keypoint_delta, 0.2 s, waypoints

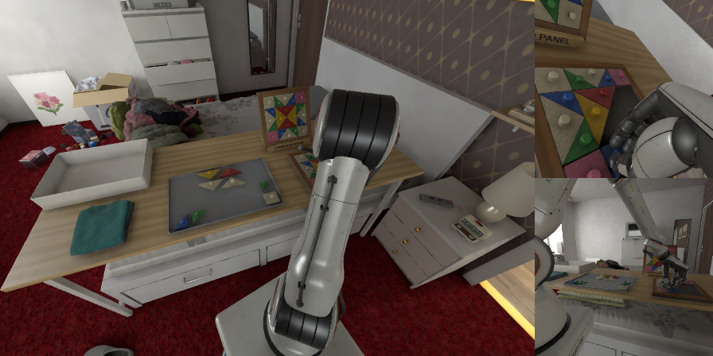R 281 680 680, 3 100 4, 58 -5 81, 5, tips 22 53 177, 34 78 178, 9 80 178, -14 59 85, -31 57 78. Base. Camera 728, 0 72 69, 100 0 0

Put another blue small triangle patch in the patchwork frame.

R497503500504499504498500495t500504499i500498499m500498499r500500500l501501499 B500500500
